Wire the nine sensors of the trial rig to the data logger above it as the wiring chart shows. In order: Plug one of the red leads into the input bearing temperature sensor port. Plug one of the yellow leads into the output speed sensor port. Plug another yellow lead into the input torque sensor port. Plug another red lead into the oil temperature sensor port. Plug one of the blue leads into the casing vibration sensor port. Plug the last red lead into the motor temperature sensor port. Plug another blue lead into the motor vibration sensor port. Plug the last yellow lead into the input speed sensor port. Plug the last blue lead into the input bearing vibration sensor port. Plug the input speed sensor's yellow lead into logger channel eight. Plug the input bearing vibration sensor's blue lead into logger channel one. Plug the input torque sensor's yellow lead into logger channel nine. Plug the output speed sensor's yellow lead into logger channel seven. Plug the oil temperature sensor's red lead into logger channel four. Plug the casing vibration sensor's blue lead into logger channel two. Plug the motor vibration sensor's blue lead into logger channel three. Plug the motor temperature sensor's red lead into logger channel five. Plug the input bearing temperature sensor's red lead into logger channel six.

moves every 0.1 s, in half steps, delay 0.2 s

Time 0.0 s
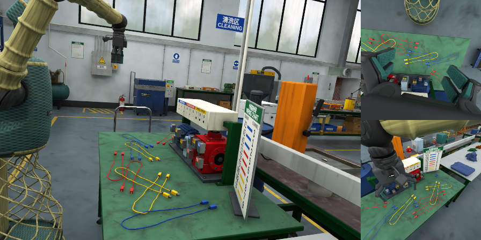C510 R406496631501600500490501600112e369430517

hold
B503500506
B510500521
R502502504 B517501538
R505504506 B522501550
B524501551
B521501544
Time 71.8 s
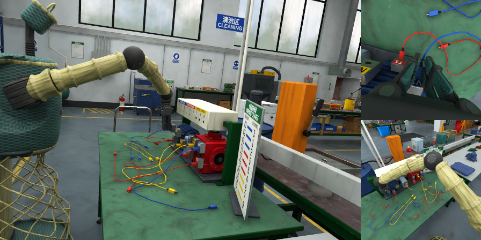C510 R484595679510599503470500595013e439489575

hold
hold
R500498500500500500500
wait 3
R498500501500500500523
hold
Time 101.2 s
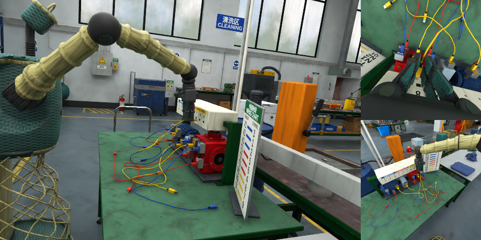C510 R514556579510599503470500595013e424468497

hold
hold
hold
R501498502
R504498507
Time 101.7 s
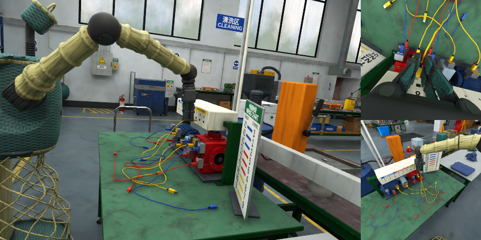C510 R514556579510599503470500595013e424468497

R505498511
R505500511
R505498511
R507498510
R507498510
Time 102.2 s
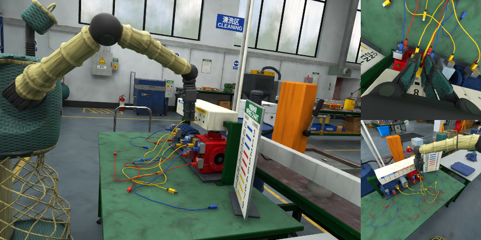C510 R515556581510599503470500595013e426468499

R505498511
R504498509
R506498508
R510498506
R511500504
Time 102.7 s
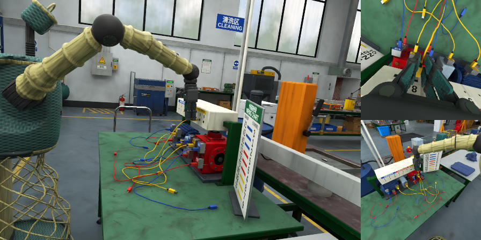C510 R517556583510599503470500595013e427468502

R511500504
R511500504502500499500
R512500505
R513500505
R513498505
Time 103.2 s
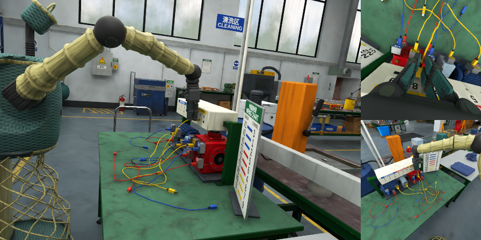C510 R520556584509599503470500595013e428470504

R514500506
R513500505
hold
hold
R501500502e502504495
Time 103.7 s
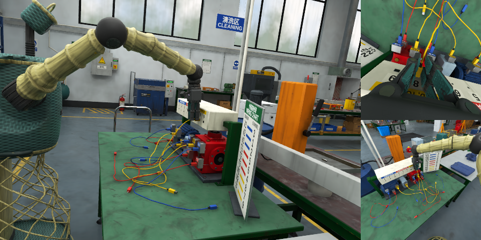C510 R521556585509600503470500595013e429470505

R497500499500500500500
R496500500
hold
hold
R498498501500500500500
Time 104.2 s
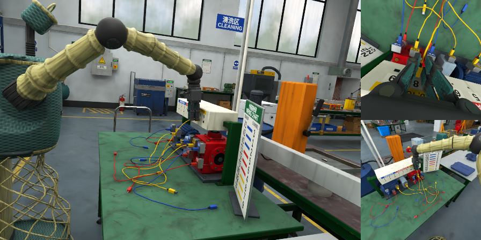C510 R521556585510599503470500595013e429470505

hold
hold
hold
R498498501500500500523
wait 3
R497496499
R492484497501500502500
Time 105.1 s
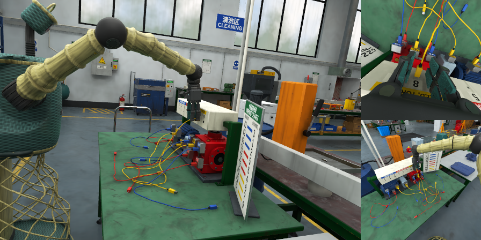C510 R521556584510599503470500595036e429470504

R479464497501490502500
R460444500500470500500
R438452506500448500500e474490457
R422498518500428500500e487512451
R420546528500414500500e502532454
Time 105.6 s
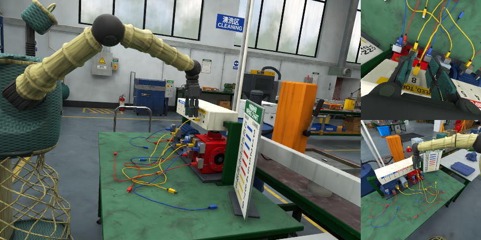C510 R512546584508599506450499587036e424467498

R431568532500408500500e514544464
R440570532500408500500e521548474
R442568531500410500500e524550481
R444566527501410502500e524550486
R446564526501410502500e525550492
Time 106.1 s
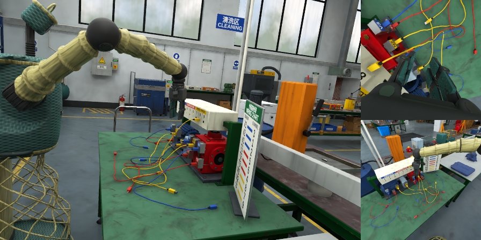C510 R495560591503600509404500529036e428478489

R449562527503410501500e525548497
R448562525502410499500e525546501
R446564526500410500500e526544507
R446564526500410500500e527544514
R445566529501410502500e526542516
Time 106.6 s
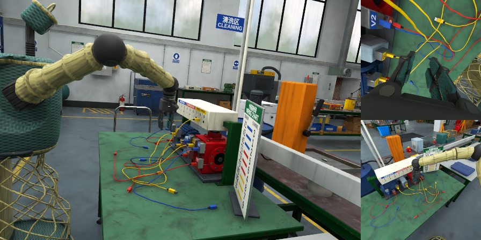C510 R480579598494600508420500440036e434490489

R441570529503410501500e527540523
R441578529503410501500e528544526
R444592527500412500500e531550532
R457602521500422500500
R478602511502446499500
